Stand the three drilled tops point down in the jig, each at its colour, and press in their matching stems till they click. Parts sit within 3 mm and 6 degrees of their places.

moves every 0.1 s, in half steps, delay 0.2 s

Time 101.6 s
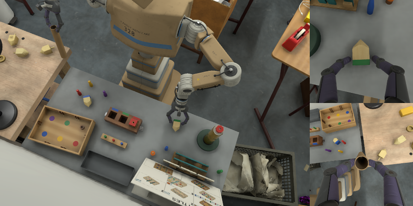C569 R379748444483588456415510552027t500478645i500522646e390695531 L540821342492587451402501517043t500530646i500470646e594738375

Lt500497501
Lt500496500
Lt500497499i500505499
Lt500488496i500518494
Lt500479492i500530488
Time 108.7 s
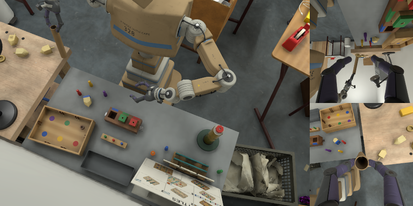C569 R379748444483588456415510552027t500478645i500522646e390695531 L482782373421552533461500408048t500532646i500468646e589749372

hold
B501501503
B502504511
B503508522
B504513534
B506518545
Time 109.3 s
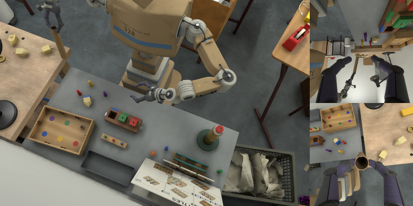C569 R380748441484588455414510550027t500478645i500522646e389695526 L484782372421552532463500407048t500532646i500468646e593749374

B507522556
B508525566
B509528573
B510530578
B510532581
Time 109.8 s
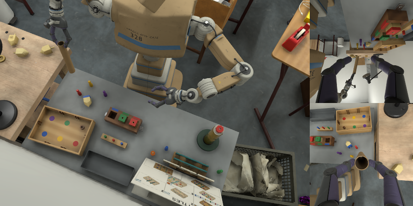C569 R397748412493588453406510533027t500478645i500522646e390695495 L513782364416552517481500402048t500532646i500468646e621749388

B509532582
B509532581
B510531581
B509529574
B508527569
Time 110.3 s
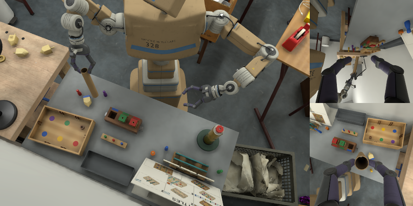C569 R433748376506588453401509505027t500478645i500522646e402695454 L557782363415552492509500400048t500532646i500468646e654749417

B507523560
B507519551
B506516541
B504511529
B502507517
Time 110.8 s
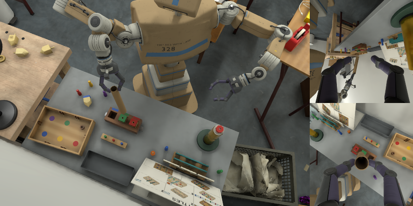C569 R466747357516588456402509483027t500478645i500522646e417695427 L590782371419551473531500405048t500532646i500468646e671749443

hold
hold
hold
hold
hold
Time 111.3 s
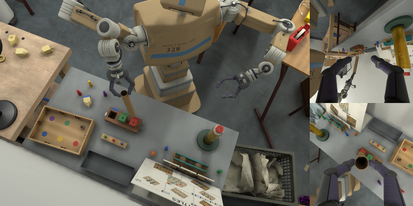C569 R472748354518588456403509479027t500478645i500522646e420695424 L596782374420552470535500406048t500532646i500468646e674749447

hold
R504498481502496504500
R509498454507490508500e531474445
R514502424508488509500e544470413
R520508403510486510500e553476395
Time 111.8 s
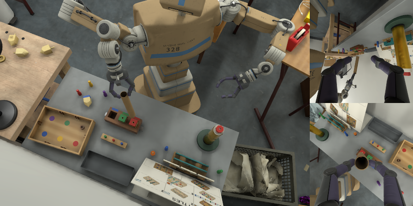C569 R473748349517590459403507476027t500478645i500522646e423692419 L596782374420552470535500406048t500532646i500468646e673749447

R520514395507486510500e561484388
R520522395507486510500e564496393
R519530400507488508500e565508396
R520542403507488508500e570516402
R517558413505488506500e566522414
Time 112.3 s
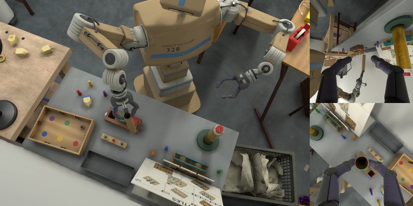C569 R479753323513594470406502465027t500478645i500522646e439689392 L596782373420552470535500406048t500532646i500468646e674749447

R514570428505488506500e556530424
R509570452504492505500
R505564474500494503500
R502544491499496502500
R498524499
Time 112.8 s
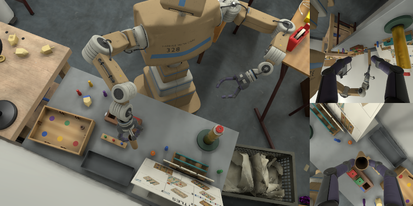C569 R482770306511597477410500457027t500478645i500522646e451696375 L596782373420552470535500406048t500532646i500468646e674749447

R499508502
R500500503
hold
hold
hold
hold
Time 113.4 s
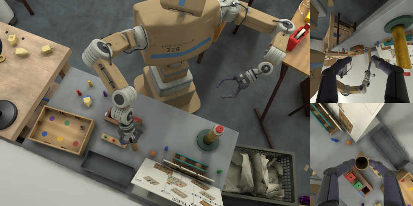C569 R482774306511597476410499456027t500478645i500522646e451697374 L596782373420552470535500406048t500532646i500468646e674749447

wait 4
R499506502
R499516502
R499518504
R500514503
R500508503
hold
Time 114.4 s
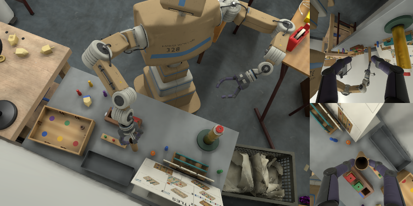C569 R482777306510597476410499456027t500478645i500522646e450698373 L596782373420552470535500406048t500532646i500468646e674749447

hold
R499498502
hold
hold
Rt500516494i500474489
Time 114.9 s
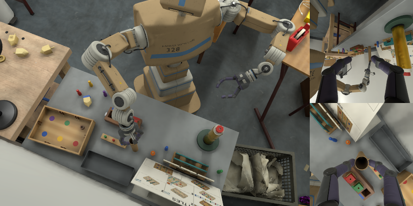C569 R482778306511597476410499456029t500477645i500523646e450699373 L596782373420552470535500406048t500532646i500468646e674749447

Rt500506498i500491497
Rt500499500i500501500
Rt500497500i500503500
Rt500495500i500504500
Rt500489500i500510500
hold
Ri500507500
Rt500498500i500502500
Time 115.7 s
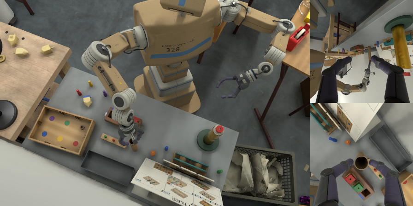C569 R482778306511597476410499456047t500467645i500532646e450699373 L596782373420552470535500406048t500532646i500468646e674749447

hold
R499494504t500500501
R498482506
R498466509
R495448516500502500500
R490438527498504499500
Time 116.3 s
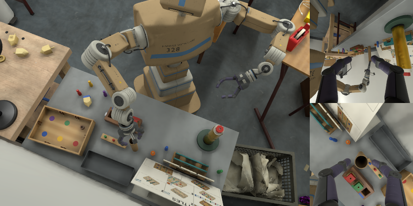C569 R482775306511597476410499456052t500465646i500534646e450697374 L596782373420552470535500406048t500532646i500468646e674749447

R476446552496506499500
R464462575494508498500e435492554
R460480587495510496500
R458486591497510498500
R458490591497508498500
